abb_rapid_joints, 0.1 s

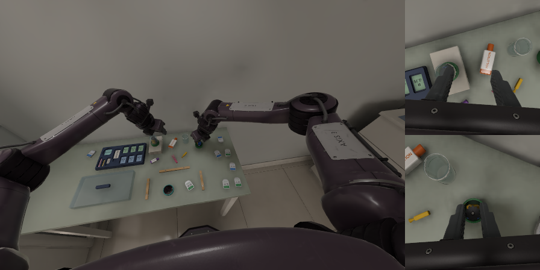R joints 86 24 -109 79 -48 -11 -64, 606 -62 65, 34 18 -92, 47 -88 0, 21. L joints 71 36 -71 83 -72 -24 -73, 621 141 146, 37 -13 -92, -35 -94 0, 54. Torso joints 711. Base. Head -9 50. Camera 134 -11 667, 63 -10 -77, -15 -99 0
T_ROB_R: MoveAbsJ [85.8,24.0,-109.2,79.5,-48.4,-10.9,-63.8], vmax, fine, tool0;
T_ROB_R: g_MoveTo 20.8;
T_ROB_L: MoveAbsJ [71.5,35.8,-71.4,82.8,-72.4,-24.5,-73.0], vmax, fine, tool0;
T_ROB_L: g_MoveTo 54.3;
Set_torso [710.7];
Set_base [0.0,0.0,0.0];
Set_head [-8.7,49.8];

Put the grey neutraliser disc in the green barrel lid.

T_ROB_R: MoveAbsJ [85.5,23.8,-109.3,79.2,-48.0,-11.7,-63.5], vmax, fine, tool0;
T_ROB_R: g_MoveTo 31.8;
Set_base [0.0,0.1,0.0];
